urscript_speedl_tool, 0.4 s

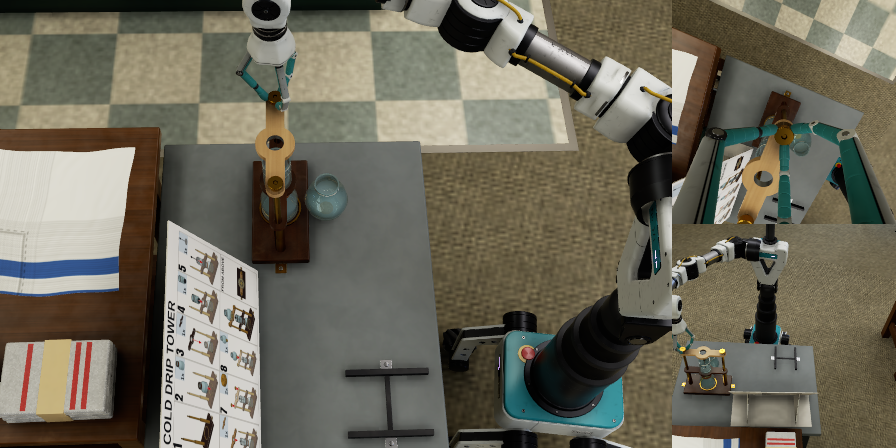R -81 1303 909, 0 100 0, 99 0 -10, 22, tips 0 -17 198, 15 9 199, -15 9 198. Camera 1614, 3 90 44, 100 -3 0

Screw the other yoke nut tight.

speedl(in_tool([0.002, 0.002, 0.000, 0.00, 0.00, 0.28]), a=5)
rq_move(245)
set_thumb([0.000, 0.000, 0.000])
set_index([0.000, 0.000, 0.000])
set_middle([0.000, 0.000, 0.000])
